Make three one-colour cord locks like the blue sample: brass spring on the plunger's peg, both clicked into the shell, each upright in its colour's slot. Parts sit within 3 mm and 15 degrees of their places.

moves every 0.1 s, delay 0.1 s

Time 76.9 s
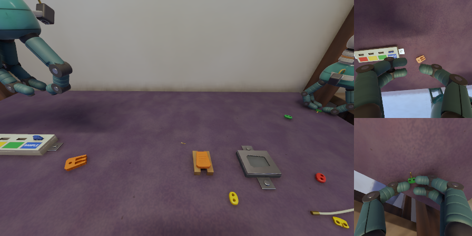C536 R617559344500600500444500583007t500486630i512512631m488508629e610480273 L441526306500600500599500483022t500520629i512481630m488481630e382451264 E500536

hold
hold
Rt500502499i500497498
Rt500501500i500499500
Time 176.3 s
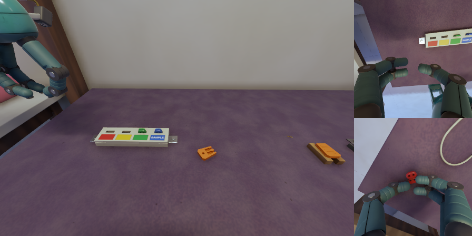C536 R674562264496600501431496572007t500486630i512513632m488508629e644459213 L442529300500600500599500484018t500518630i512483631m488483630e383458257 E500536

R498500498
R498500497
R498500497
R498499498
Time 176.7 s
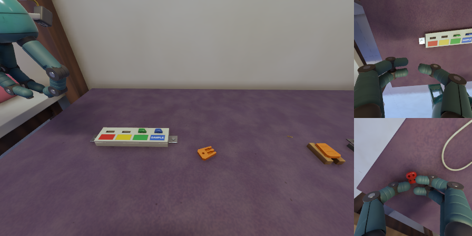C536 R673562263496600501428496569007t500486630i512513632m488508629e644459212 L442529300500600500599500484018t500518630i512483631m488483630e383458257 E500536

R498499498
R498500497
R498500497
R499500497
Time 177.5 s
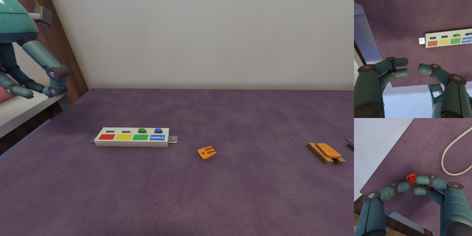C536 R672562261496600501428496569007t500486630i512513632m488508629e644456212 L442529301500600500599500484018t500518630i512483631m488483630e383458257 E500536

hold
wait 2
Rt500501499i500497498
Rt500500499i500499500
Rt500498500i500502500m500502500
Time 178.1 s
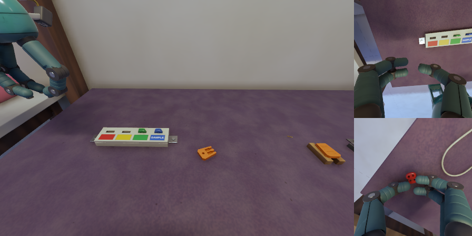C536 R672562261496600501428496569007t500486630i512513632m488508629e644455212 L442529300500600500599500484018t500518630i512483631m488483630e383458257 E500536

Rt500497500i500503500m500503500
Rt500496500i500505500m500506500
Rt500491500i500509499m500512500
Rt500493500m500511501
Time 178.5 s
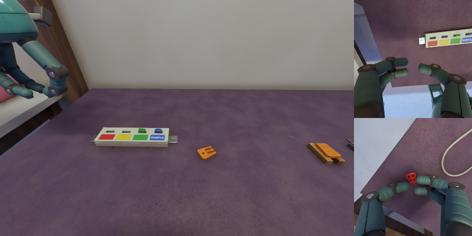C536 R672562261496600501428496569012t500484630i512515632m488511629e644455212 L442529301500600500599500484018t500518630i512483631m488483630e383458257 E500536

hold
hold
hold
hold
hold
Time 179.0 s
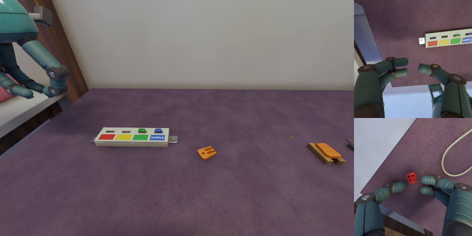C536 R672562261496600501428496569028t500477630i512522631m488521630e644455212 L442529300500600500599500484018t500518630i512483631m488483630e383458257 E500536

R500498500
R500496500
R499496500500489500500
R499497499501470500500
R499498497502457500500
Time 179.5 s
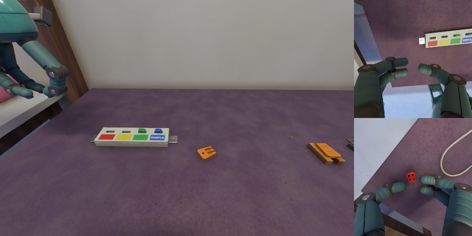C536 R671561261496600501424496565028t500477630i512522631m488521630e644455212 L442529300500600500599500484018t500518630i512483631m488483630e383458257 E500536

R499499497502453499500
R499500497501452499500
R499501498501452499500
R498502498502452499500
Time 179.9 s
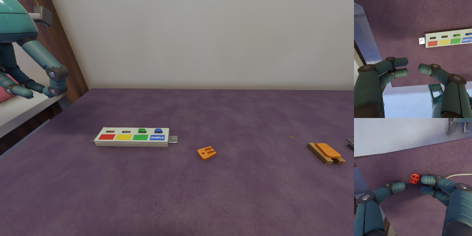C536 R671560260496600500400496503028t500477630i512522631m488521630e644453211 L442529300500600500599500484018t500518630i512483631m488483630e383458257 E500536

R498501497502452498500
R499501497501452498500
R499503497501452498500
R499505498501463499500
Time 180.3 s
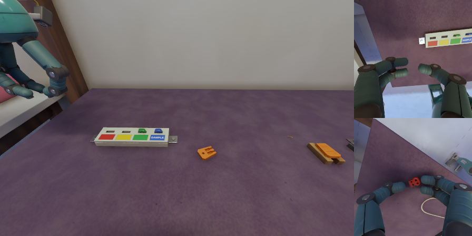C536 R670560258499600499422499437028t500477630i512522631m488521630e643452211 L442529300500600500599500484018t500518630i512483631m488483630e383458257 E500536

R500505499501482499500
R500504500500495500500
hold
hold
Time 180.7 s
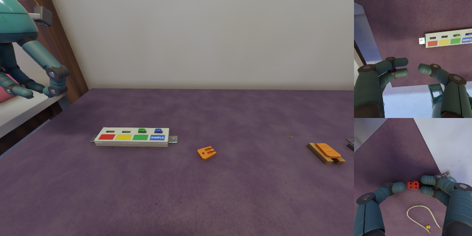C536 R670562258500600500448500414028t500477630i512522631m488521630e643453211 L442529300500600500599500484018t500518630i512483631m488483630e383458257 E500536

R499500501494500504500t500506500i500496500m500496500
R499499502488500508500i500495500m500495500
R500499502491500506500t500506500i500495500
R500500500496500502500i500495500m500495500
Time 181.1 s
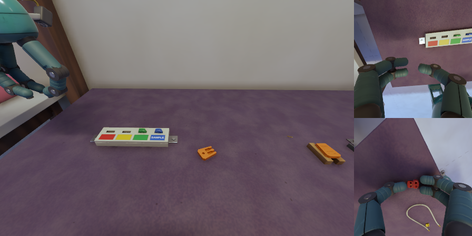C536 R670562258495599491449490415022t500481629i512520631m488519630e644458212 L442529301500600500599500484018t500518630i512483631m488484630e383458257 E500536

Ri500495500m500495500
Rt500502500i500495500m500495500
R500501500501500500500t500503500i500495500m500495500
R500501500502500499500t500503500i500495500m500495500
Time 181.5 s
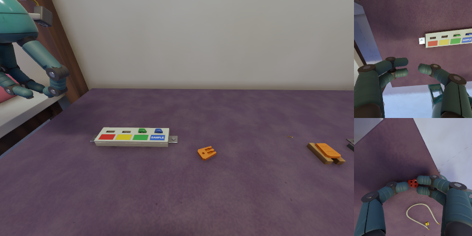C536 R670562258493599488449486415013t500484629i512514631m488513630e645461212 L442529300500600500599500484018t500518630i512483631m488483630e383458257 E500536

R500500500502500499500t500499500i500498500m500498500
R500501500502500499500t500503498i500496498m500496498
R500501500502500498500t500508495i500492495m500493495
R500501500502501498500t500512492i500490493m500490493
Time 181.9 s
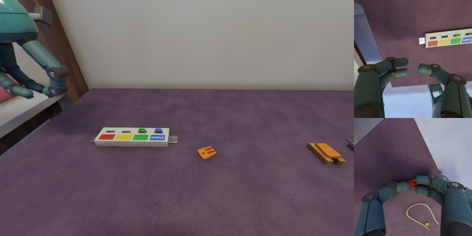C536 R670562258494599491449489415010t500485629i512512631m488511631e644459212 L442529301500600500599500484018t500518630i512483631m488484630e383458257 E500536

R500501500502500499500t500512493m500490494
R500501499502500499500t500513493i500489494m500489494
R500500499502500499500
R500501499502500499500
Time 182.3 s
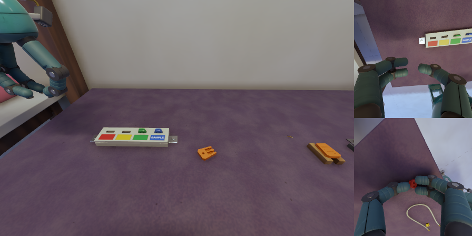C536 R670562258497600494448493415009t500486629i512512630m488511630e644457211 L442529300500600500599500484018t500518630i512483631m488483630e383458257 E500536

R500501500502500498500
R500501500502500498500
hold
hold
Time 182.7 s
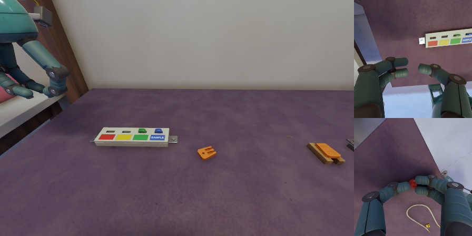C536 R670562258499600497448497415008t500486629i512512631m488511630e644454211 L442529301500600500599500484018t500518630i512483631m488483630e383458257 E500536

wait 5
Rt500510494i500490495m500491495
Rt500505498i500496498m500496498
Rt500499500i500501500m500501500
Rt500498500i500502500m500502500
Rt500496500i500504500m500504500
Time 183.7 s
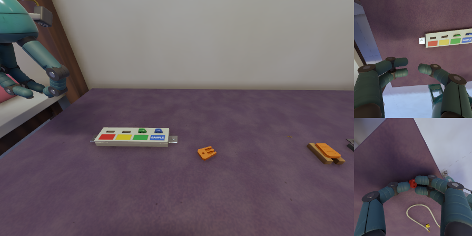C536 R670562258499600497448497415009t500486629i512512631m488511630e644454211 L442529300500600500599500484018t500518630i512483631m488484630e383458257 E500536

Rt500495500i500505500m500505500
Rt500495500i500506500m500507500
hold
hold
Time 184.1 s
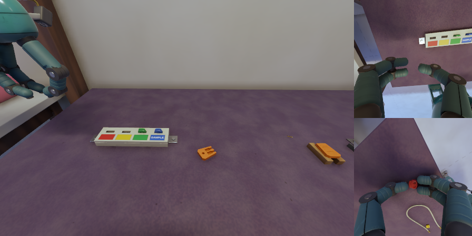C536 R670562258499600497448497415018t500481629i512517631m488516630e644454211 L442529300500600500599500484018t500518630i512483631m488484630e383458257 E500536

hold
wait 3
R500498500
R500496500500501500500
R500495499500515500500
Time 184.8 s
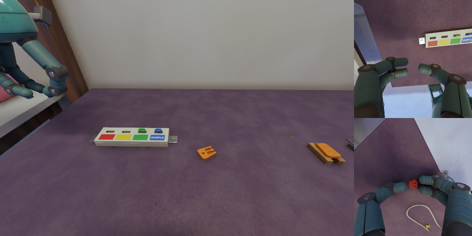C536 R670562258499600497448497415023t500479629i512519631m488519630e644454211 L442529301500600500599500484018t500518630i512483631m488484630e383458257 E500536

R500497498500532500500
R499498498500542499500
R499499498500544499500
R499500499500544499500
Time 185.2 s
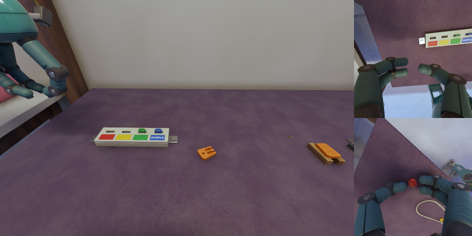C536 R670560258499600498420498441023t500479629i512519631m488519630e643452211 L442529300500600500599500484018t500518630i512483631m488484630e383458257 E500536

R499501498500544499500
R500502498500544499500
R500503498500543500500
R499504499500529500500
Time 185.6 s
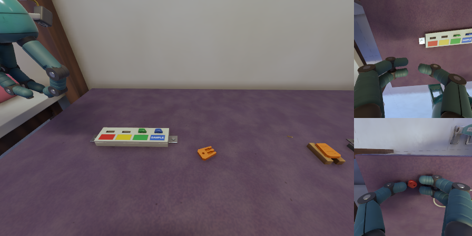C536 R670561257500600500400500502023t500479629i512519631m488519630e643450211 L442529300500600500599500484018t500518630i512483631m488483630e383458257 E500536

R500505500500512500500
R500504500
R500502500500500500500
Rt500500501
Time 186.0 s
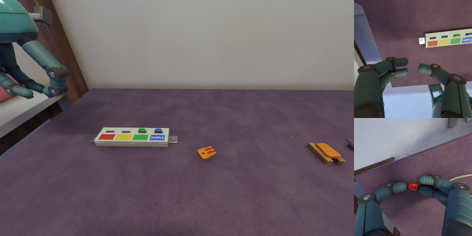C536 R669562257500600500404500528023t500479629i512519631m488519630e643452211 L442529300500600500599500484018t500518630i512483631m488483630e383458257 E500536

hold
Rt500504500i500498500m500498500
R500501499t500505500i500495500m500495500
R500501498t500505500
Ri500495500m500495500
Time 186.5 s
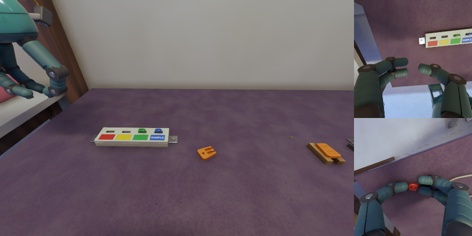C536 R669562257500600500404500528017t500483629i512517630m488517630e643452211 L442529301500600500599500484018t500518630i512483631m488483630e383458257 E500536

Rt500500501i500495500m500498500
Rt500497500i500495500m500501500
Ri500495500m500501500
Rt500498500i500495500
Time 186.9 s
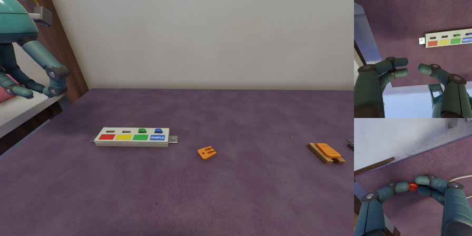C536 R669562256500600500404500528013t500483629i512511630m488515631e643451211 L442529300500600500599500484018t500518630i512483631m488483630e383458257 E500536

Ri500495500
R500500500i500495500
Rt500503500i500500499m500499500
R500501500t500505499i500499499m500497499
